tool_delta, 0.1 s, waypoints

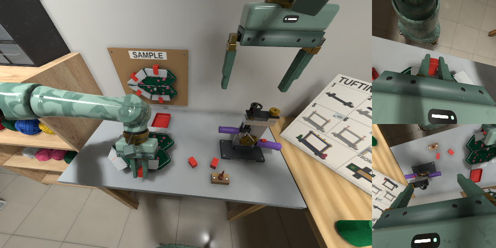R 143 132 242, 0 100 0, -100 0 10, 110. L -148 410 165, -3 88 -47, -100 0 7, 21. Base. Head 5 47. Camera 476, 0 73 69, 100 0 0

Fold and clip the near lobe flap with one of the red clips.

R500500500 L496500511500468500479 B500500500 E504500
